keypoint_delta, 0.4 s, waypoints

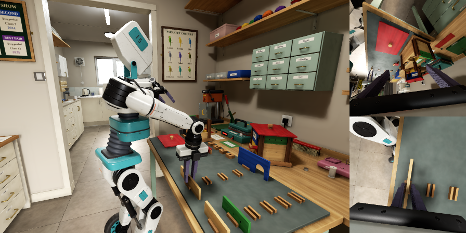R 64 412 635, -6 99 14, 94 0 34, 22. L -51 146 1363, 59 68 -43, 59 0 81, 128. Base. Camera 1240, 0 20 98, 100 0 0

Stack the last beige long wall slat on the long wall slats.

R500504500521500507479500493 L500500499499499501499500501 B500500500
